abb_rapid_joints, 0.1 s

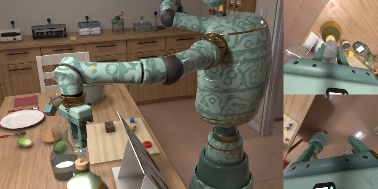R joints 106 -22 66 102 10 153 31, 400 -405 1223, 0 0 -100, 0 -100 0, 110. L joints 114 84 -102 47 127 -118 68, 327 746 1074, -1 0 -100, 91 -41 -1, 37. Torso joints 362. Base. Camera -171 1391 1533, 38 -85 -37, -92 -40 -3
T_ROB_R: MoveAbsJ [105.6,-21.9,66.1,101.7,10.3,152.6,30.8], vmax, fine, tool0;
T_ROB_R: g_MoveTo 110.0;
T_ROB_L: MoveAbsJ [114.1,83.8,-102.5,47.1,126.9,-118.1,68.3], vmax, fine, tool0;
T_ROB_L: g_MoveTo 37.0;
Set_torso [362.1];
Set_base [0.0,0.0,0.0];

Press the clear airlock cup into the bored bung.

T_ROB_L: MoveAbsJ [111.7,84.3,-103.1,47.6,126.7,-114.3,66.5], vmax, fine, tool0;
T_ROB_L: g_MoveTo 0.1;
Set_base [0.1,-0.2,0.0];
